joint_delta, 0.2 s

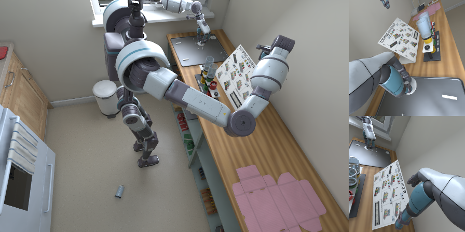R joints 79 48 -53 97 83 -77 -8, 723 -194 1230, 1 -1 -100, 64 77 0, 119, tips 21 -14 152, 30 130 154, 6 130 155. L joints 73 71 -73 101 104 -54 -42, 623 361 1030, 1 1 -100, -47 88 0, 8, tips 21 -37 154, 30 -64 155, 6 -66 154. Torso joints 562. Base. Camera -134 -870 2012, 24 51 -83, 94 -34 7

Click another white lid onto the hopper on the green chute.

R500500500500500501500500t500500500i500500500 L517476506539458492588492t502491497i499507497m500501500 B500500500
